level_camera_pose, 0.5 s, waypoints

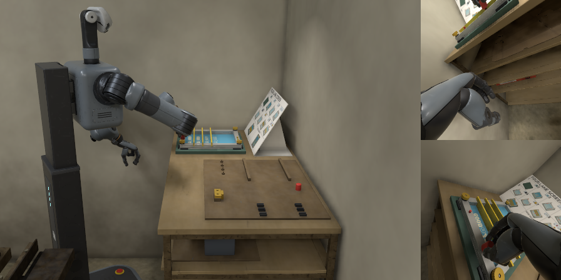R -137 640 2044, 3 100 1, 78 -3 63, 13, tips 17 33 123, 25 62 124, 6 62 125, -14 43 57. L -411 810 2067, 1 100 0, -86 1 -52, 30, tips 17 -24 124, 26 -70 125, 6 -70 125, -13 -41 66. Base. Camera 1597, 0 31 95, 100 -1 0
R466660761503600501578497563013t500500500i500500500m500500500r500500500 L397702767501600500414501448030t500500500i500500500m500500500r500500500 B500500500

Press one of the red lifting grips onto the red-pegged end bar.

R466663761503600501578497563000t501519493i499492497m500488494 Li500501500r500500499
